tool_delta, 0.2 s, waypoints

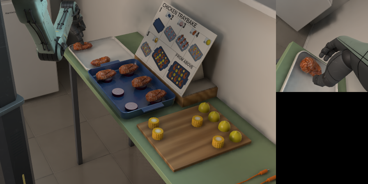R -282 981 1938, 33 94 8, -25 0 97, 60, tips 19 17 149, 31 96 150, 8 95 150, -13 49 80. Base. Camera 1900, 1 56 83, 100 -2 0

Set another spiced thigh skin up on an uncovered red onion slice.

R503500509500500500504t500498500i500502500m500503500r500499499 B500500500
